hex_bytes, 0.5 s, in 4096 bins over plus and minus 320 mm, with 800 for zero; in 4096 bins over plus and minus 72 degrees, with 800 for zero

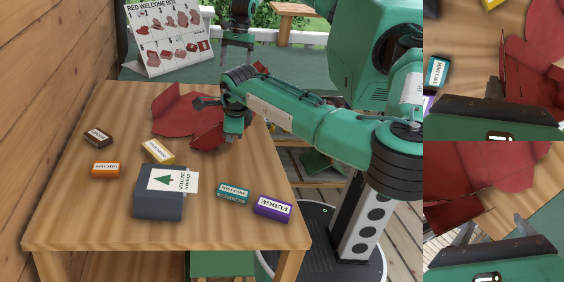R 128 477 1244, -3 98 -21, -85 8 52, 92. L 91 504 785, 1 93 37, 4 -37 93, 0. Base. Camera 605, 5 55 83, 100 -8 0

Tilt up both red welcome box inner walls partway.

93177B8647DD81050B000800800800800800800FFB800800800
